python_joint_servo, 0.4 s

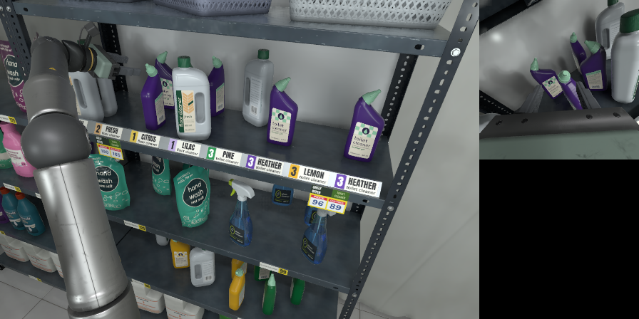R joints -48 23 -2 63 -67 68 96, 608 325 983, 90 -30 -31, -40 -86 -31, 62. Torso joints 556. Base. Camera -143 -283 1240, 80 26 -54, 33 -94 3
arm.servo_j([-0.846, 0.397, -0.043, 1.094, -1.173, 1.183, 1.681])
arm.gripper.move(0.062)
torso.move(0.556)
base.move(0.000, 0.000, 0.000)

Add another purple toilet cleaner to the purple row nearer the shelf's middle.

arm.servo_j([-0.877, 0.490, -0.082, 0.981, -1.200, 1.322, 1.759])
